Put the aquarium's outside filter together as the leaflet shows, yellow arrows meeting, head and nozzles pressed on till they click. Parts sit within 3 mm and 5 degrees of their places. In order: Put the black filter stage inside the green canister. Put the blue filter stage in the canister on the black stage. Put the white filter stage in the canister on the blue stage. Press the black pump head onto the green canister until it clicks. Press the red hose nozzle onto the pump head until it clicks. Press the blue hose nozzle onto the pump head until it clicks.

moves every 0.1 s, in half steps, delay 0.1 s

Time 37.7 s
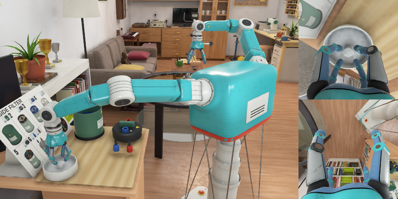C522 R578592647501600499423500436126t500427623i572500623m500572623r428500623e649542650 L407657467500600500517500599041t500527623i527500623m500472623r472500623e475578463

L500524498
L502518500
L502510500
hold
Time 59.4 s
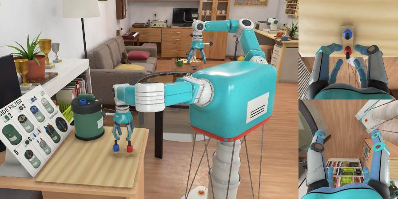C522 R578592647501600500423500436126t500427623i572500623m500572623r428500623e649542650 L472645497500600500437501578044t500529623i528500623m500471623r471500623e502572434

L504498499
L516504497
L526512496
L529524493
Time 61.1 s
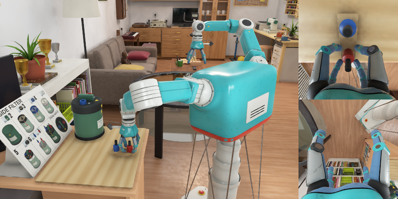C522 R578592647501600499423500436126t500427623i572500623m500572623r428500623e649542650 L478661496501600500437501578044t500529623i528500623m500471623r471500623e498571437

Lt500495500i494500500m500505500r504500500
hold
Lt500495500i494500500m500505500r505500500
Lt500495500i494500500m500505500r505500500
Lt500495500i494500500m500505500r504500500
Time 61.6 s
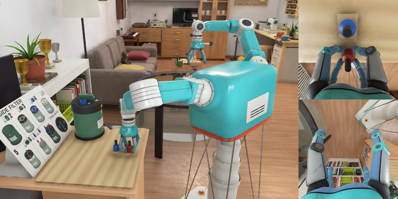C522 R578592647501600500423500436126t500427623i572500623m500572623r428500623e649542650 L478661496501600500437501578033t500523623i522500624m500476623r476500623e498571437

Lt500495500i494500500m500505500r505500500
Lt500495500i494500499m500505500r505500500
Lt500495500i494500499m500505500r505500500
Lt500499499i497500498m500502499r501500499
L502498500t500486492i479500488m500521489r520500489
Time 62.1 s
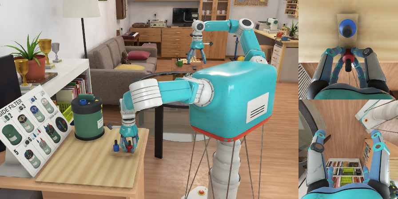C522 R578591647501600500423500436126t500427623i572500623m500572623r428500623e649542650 L478661496501600500437501578024t500518624i518500624m500480624r479500624e498571437

Lt500474482i464500472m500536473r535500474
Lt500468475i457500459m500543460r542500462
L500490500m500542461
L500478500r541500464
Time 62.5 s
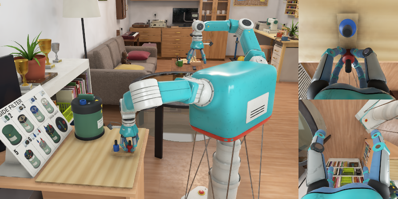C522 R577592647501600500423500436126t500427623i572500623m500572623r428500623e649542650 L478661496501600500437501578020t500516622i515500622m500482622r482500622e499571437

L499462504i459500461
L491448510
L479434520
L467422534e483506509
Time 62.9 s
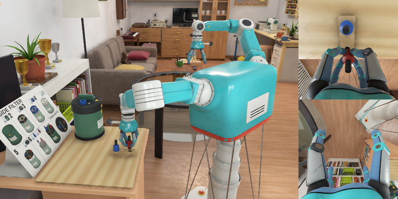C522 R578591647501600500423500436126t500427623i572500623m500572623r428500623e649542650 L477652498500600500437501578020t500516622i515500622m500482622r482500622e500571435

L461416543
L457414546
L455416548
L456416550
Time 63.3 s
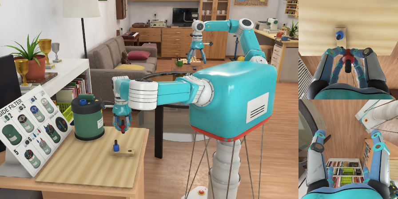C522 R578592647501600500423500436126t500427623i572500623m500572623r428500623e649542650 L468634507500600500437501578020t500516622i515500622m500482622r482500622e493570442

L454420550
L452422551
L450424553
L449426555
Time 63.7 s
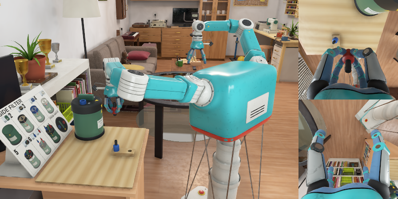C522 R578592647501600500423500436126t500427623i572500623m500572623r428500623e649542650 L457617519501600499437501578020t500516622i515500622m500482622r482500622e484565454

L445430558
L441436561
L440444563e474472584
L438452567e479474589
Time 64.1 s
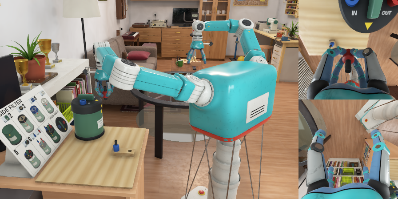C522 R577592647501600500423500436126t500427623i572500623m500572623r428500623e649542650 L444603532501600499437501578020t500516622i515500622m500482622r482500622e477559471

L435464570502500502500e478480599
L431484573
L434508568
L441532561
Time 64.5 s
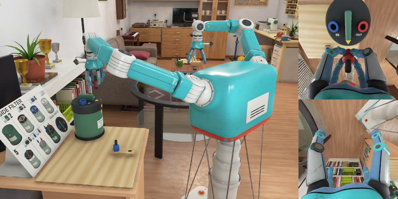C522 R578592647500600500423500436126t500427623i572500623m500572623r428500623e649542650 L430598548501600500437500578020t500516622i515500622m500482622r482500622e473557494

L455540546
L471534529
L486522513
hold
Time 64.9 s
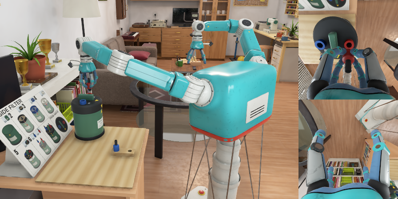C522 R577592647501600499423500436126t500427623i572500623m500572623r428500623e649542650 L421606557501600500437500578020t500516622i515500622m500482622r482500622e471562505

hold
hold
hold
hold
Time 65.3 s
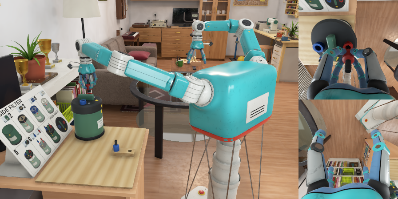C522 R577592647501600499423500436126t500427623i572500623m500572623r428500623e649542650 L421606557500600500437500578020t500516622i515500622m500482622r482500622e471562505

hold
hold
hold
L502496498
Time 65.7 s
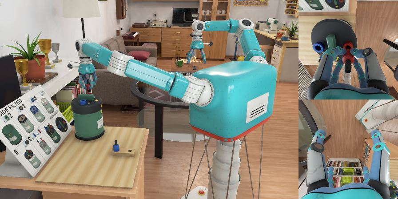C522 R577592647501600499423500436126t500427623i572500623m500572623r428500623e649542650 L421606557500600500437500578020t500516622i515500622m500482622r482500622e471562505

hold
hold
L500504498
L500512498
L500514498
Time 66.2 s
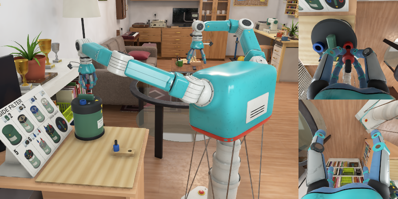C522 R577592647501600499423500436126t500427623i572500623m500572623r428500623e649542650 L421607557500600500437500578020t500516622i515500622m500482622r482500622e471562505

L500514498t500470477i459499461m500542460r541499464
L502514498
L502516498
L502518498
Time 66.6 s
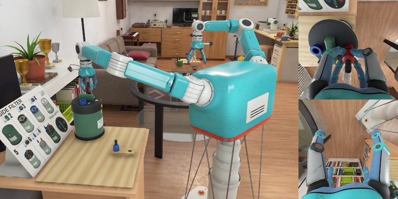C522 R577592647501600499423500436126t500427623i572500623m500572623r428500623e649542650 L421610557500600501437499578020t500516622i516500622m500482622r482500622e470563504

L502520500
L502522500
L502526498
hold
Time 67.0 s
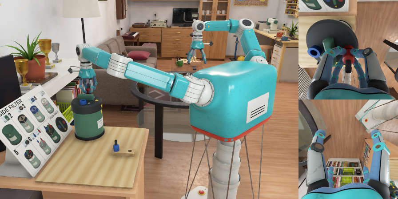C522 R578591647500600500423500436126t500427623i572500623m500572623r428500623e649542650 L420613557499600501437499578020t500516622i515500622m500482622r482500621e470564503

Lt500470476m500541463
hold
hold
L502506498
L502494498
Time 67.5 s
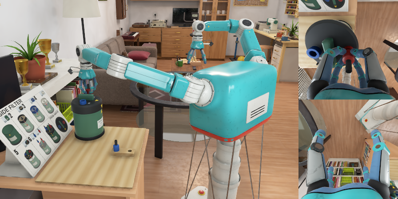C522 R578592647500600499423500436126t500427623i572500623m500572623r428500623e649542650 L421613557499600501437499578020t500516622i515500622m500482622r482500621e470564503

L502494498
hold
hold
hold
Lt500476484i465500473m500534475r534500476
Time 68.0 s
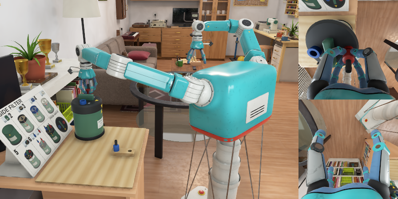C522 R577592647501600499423500436126t500427623i572500623m500572623r428500623e649542650 L420613557500600500437500578020t500516622i515500622m500482622r482500622e470564504

Lt500491496i486500493m500514494r514500494
Lt500501500i501500500m500499500r499500500
Lt500502500i502500500m500498500r498500500
L502496500t500503499i502500499m500497499r498500499
Lt500503499i503500499m500497499r497500499
Lt500509500i511500500m500492500r491500500
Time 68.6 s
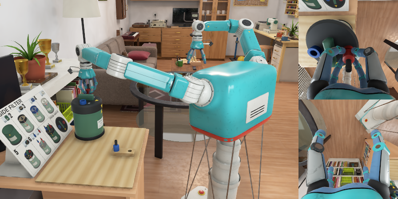C522 R577592647501600499423500436126t500427623i572500623m500572623r428500623e649542650 L421613557500600500437500578027t500520622i519500623m500479622r479500622e470564504

L502496498t500508501m500493501r493500501
Li508500501
Lt500502501
L502494500i501500500
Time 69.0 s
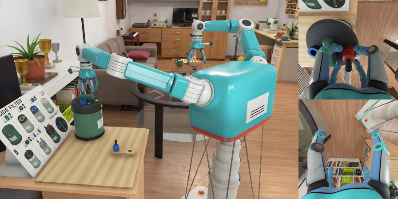C522 R577592647501600499423500436126t500427623i572500623m500572623r428500623e649542650 L421612557500600500437500578042t500528623i528500623m500473623r472500623e470564504

L502480500
L502460498m500499500
L502436498
L505422495
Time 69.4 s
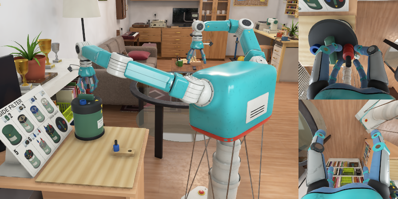C522 R577592647501600499423500436126t500427623i572500623m500572623r428500623e649542650 L421607557500600500437500578043t500528623i529500623m500472623r472500623e471562505

L513432482
L522452462
L536476437
L551496418e509488385
